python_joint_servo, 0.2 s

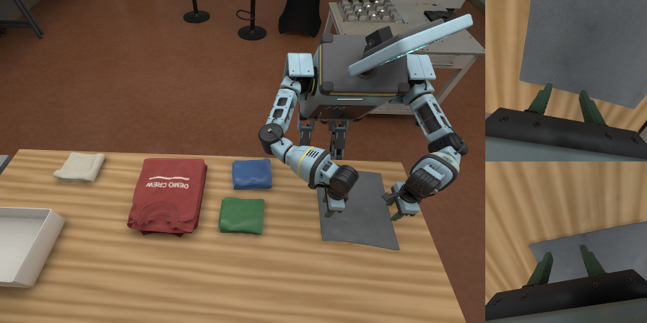R joints 111 25 -72 78 -101 102 -37, 597 -147 87, -1 0 -100, -100 4 1, 53. L joints 108 16 -65 73 70 -106 -40, 604 99 88, 0 0 -100, -100 3 0, 53. Torso joints 352. Base. Camera 1040 -453 981, -59 -3 -81, -3 100 -1
right.servo_j([1.944, 0.428, -1.262, 1.361, -1.764, 1.773, -0.643])
right.gripper.move(0.053)
left.servo_j([1.880, 0.271, -1.133, 1.271, 1.230, -1.851, -0.704])
left.gripper.move(0.053)
torso.move(0.352)
base.move(0.000, 0.000, 0.000)

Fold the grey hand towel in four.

right.servo_j([1.953, 0.365, -1.275, 1.225, -1.785, 1.746, -0.688])
left.servo_j([1.931, 0.238, -1.203, 1.108, 1.254, -1.768, -0.827])
